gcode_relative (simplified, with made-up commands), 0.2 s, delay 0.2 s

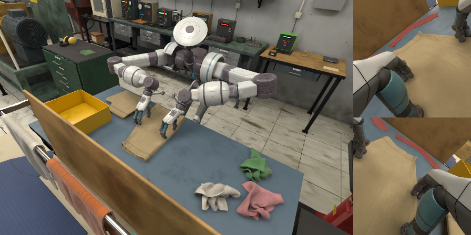R 673 -3 23, 2 1 -100, 100 7 2, 80, tips 21 8 153, 29 108 154, 5 108 154. L 667 217 30, 2 0 -100, -100 7 -2, 80, tips 21 -8 153, 30 -108 155, 6 -108 154. Base. Camera 1371 751 825, -65 -45 -61, -60 80 5

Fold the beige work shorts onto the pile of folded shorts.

T1 G91 G1 X0.0 Y0.0 Z0.0 A0.0 B0.0 C0.0 S80.0
T2 G91 G1 X-0.4 Y-2.3 Z-5.3 A0.0 B0.0 C0.0 S80.3
